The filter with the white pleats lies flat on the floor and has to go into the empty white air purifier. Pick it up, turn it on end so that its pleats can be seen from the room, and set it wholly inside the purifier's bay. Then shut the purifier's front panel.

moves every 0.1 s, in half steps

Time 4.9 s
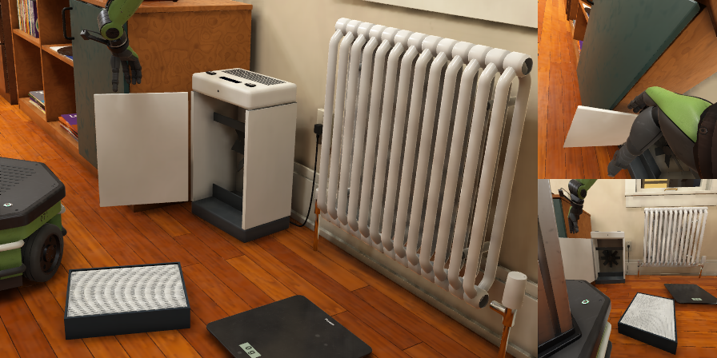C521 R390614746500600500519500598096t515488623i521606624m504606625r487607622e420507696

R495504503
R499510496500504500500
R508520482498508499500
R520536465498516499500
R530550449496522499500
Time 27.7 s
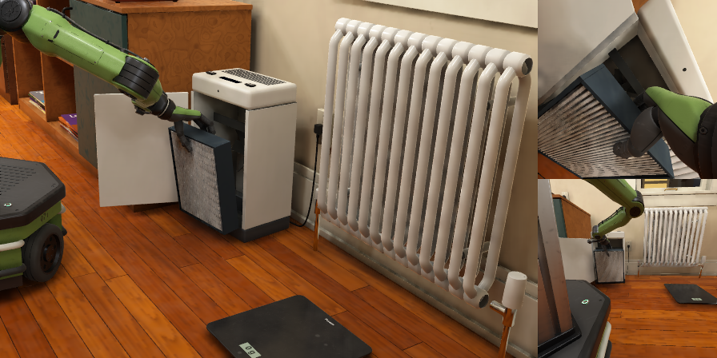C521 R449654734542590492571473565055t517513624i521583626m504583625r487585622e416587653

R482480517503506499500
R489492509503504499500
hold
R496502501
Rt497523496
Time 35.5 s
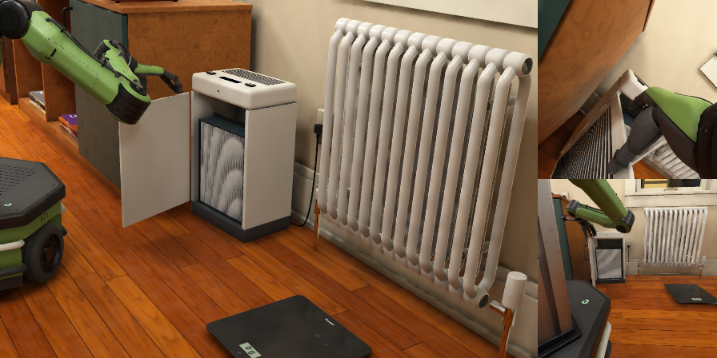C521 R419624748536593512575464555096t515490624i521604625m504605625r487605621e409605662

R540512439479524482500
R546508446480526483500
R553506455485528482500
R560504461491530482500
R563500469499532483500
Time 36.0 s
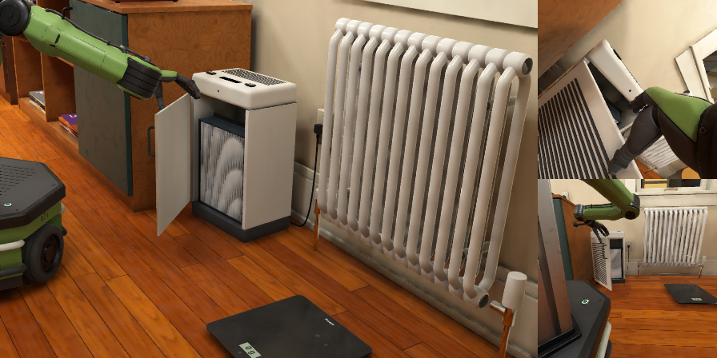C521 R438624730551585487582457539096t515490624i521604625m504605625r487605621e418588658

R563496475505532485500
R561496481509532486500
R558498484515530488500
R553500486518528489500
R551498488521526488500
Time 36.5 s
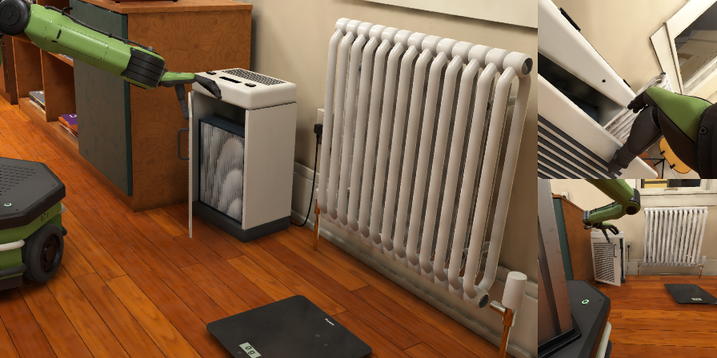C521 R455623724556581482583445509096t515489624i521604625m504605625r487605621e420581659

R549498487521526488500
R547498486522526491500
R547498486522526491500
R548498484523524489500
R545498486525524489500
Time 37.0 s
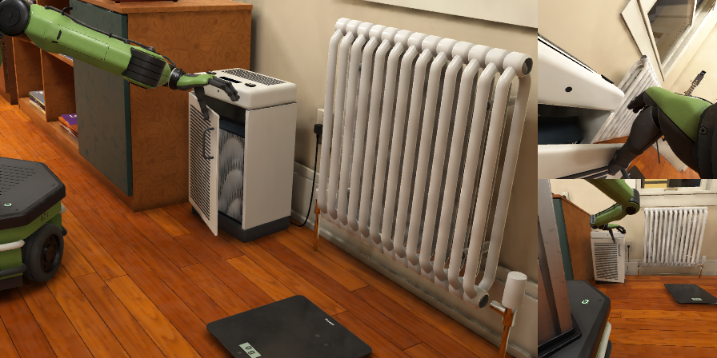C521 R469622719559579485576439477096t515489624i521604625m504605625r487605621e420581660

R542496489527522490500
R534500494529518491500
R527502501530514491500
R523506506534512493500
R518508508534510494500
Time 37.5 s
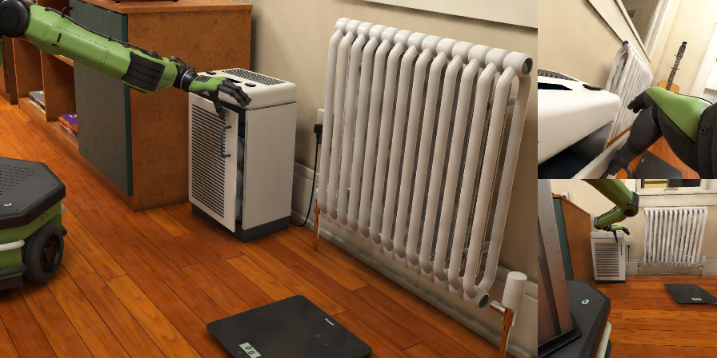C521 R478622720563577499566445448096t515489624i521604625m504605625r487605621e419584661

R514510509531508496500
R512508508527508496500
R509508505520506498500
R505506504513504498500
hold
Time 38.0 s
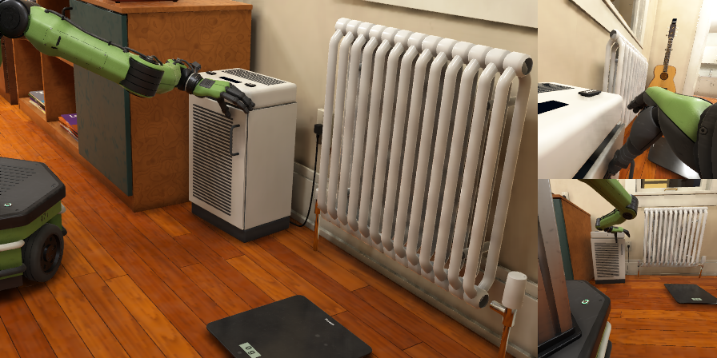C521 R481624722565575510561455435096t515489624i521604625m504605625r487605621e418587662

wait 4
R499496502
hold
hold
Rt501500500
hold
Rt502500500
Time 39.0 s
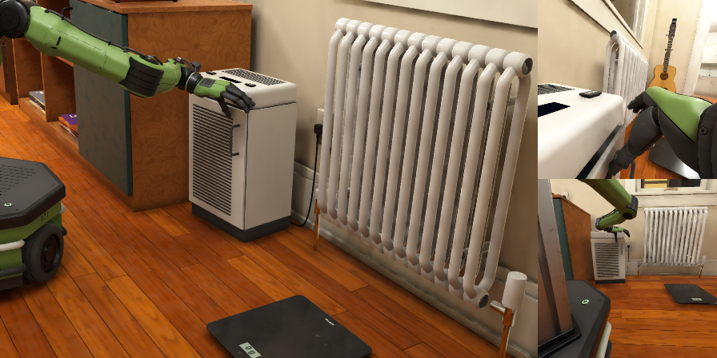C521 R481624722565575510561455435096t514489623i521604625m504605625r487605621e419587662

R492500493487496500500
R484500484475490500500
R479500480468488500500
R479502480466488501500t499500500
R479502482466488501500
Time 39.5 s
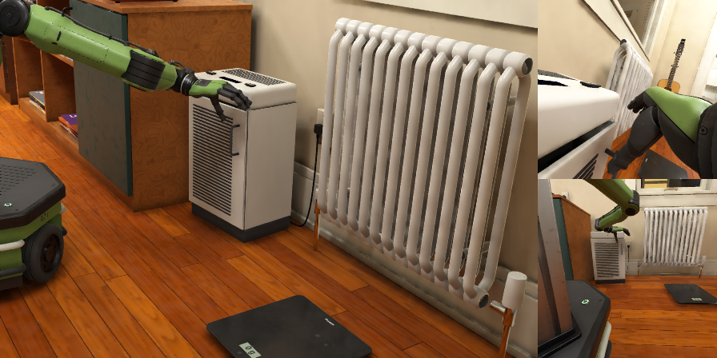C521 R478624718565576499566443452096t516489623i521604625m504605625r487605621e420582660

R479502482466488501500
R478502484466488501500
R476502483466488501500
R476502483465488503500
R475502485465488503500
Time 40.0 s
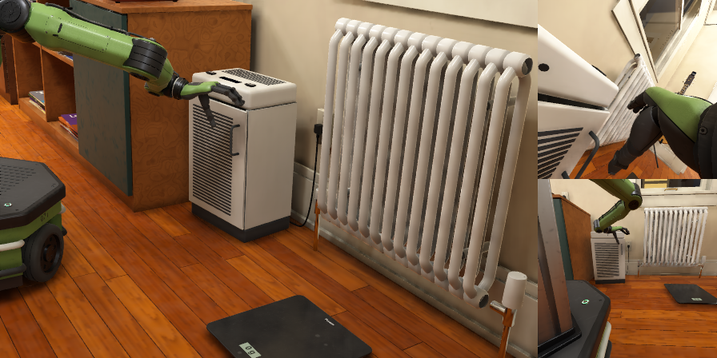C521 R472625713565574482571432481096t515489623i521604625m504605625r487605621e421575659

R475504485466488501500
R475504485466488501500
R475504485465488503500
R474504485467490504500
R472504484467490504500
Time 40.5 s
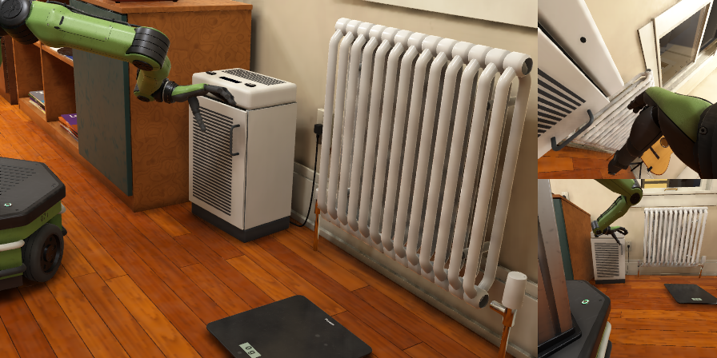C521 R465626709567566466573433511096t515489623i521604625m504605625r487605621e423569661

R474506485468488502500
R482502490478492501500
R493500496
hold
hold
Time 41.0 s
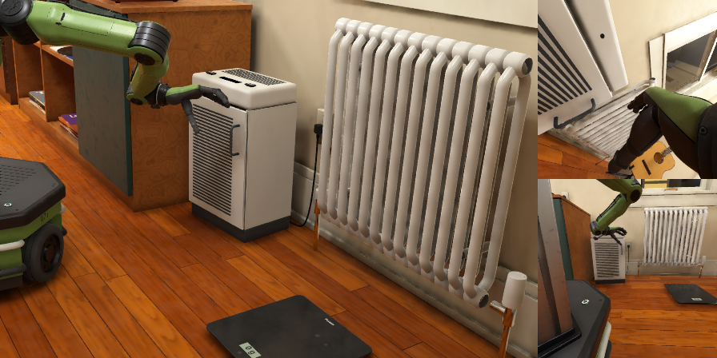C521 R462626706568561460573436526096t515489623i521604625m504605625r487605621e423566662

hold
hold
hold
hold
hold
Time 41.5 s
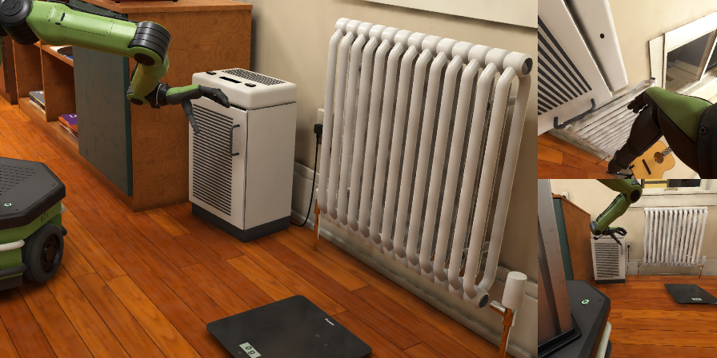C521 R462626706568561460573436526096t515489623i521604625m504605625r487605621e423566662

hold
hold
hold
hold
hold
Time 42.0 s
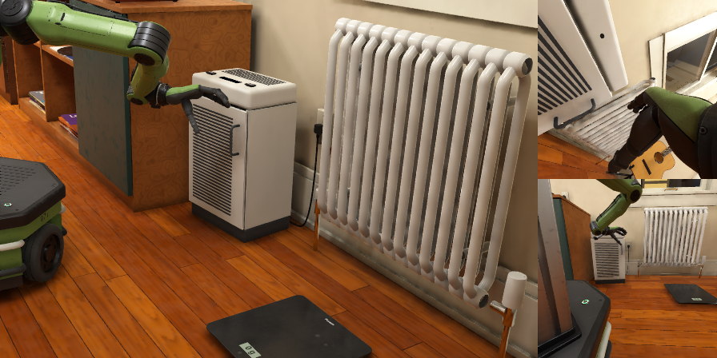C521 R462626706568561460573436526096t515489623i521604625m504605625r487605621e423566662

done
